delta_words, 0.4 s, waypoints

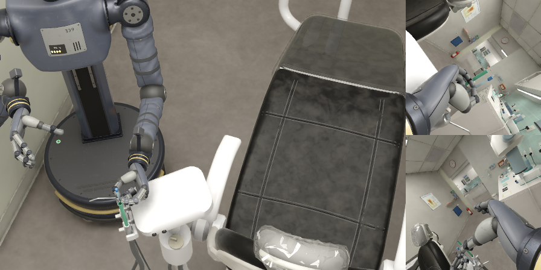R -448 1344 850, 85 16 -51, -47 -22 -86, 96, tips 15 -12 123, 21 106 124, 4 106 125, -13 107 122, -28 104 102. L -275 1511 769, -67 -13 -73, -74 4 67, 0, tips 18 -37 106, 19 -54 109, 6 -45 63, -10 -43 56, -22 -42 51. Camera 2520, -2 84 55, 100 3 0

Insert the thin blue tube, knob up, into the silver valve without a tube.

R right 0 L right 0 tipaway 0 open 6t500508500i499490500m500500502r500501502l500501502
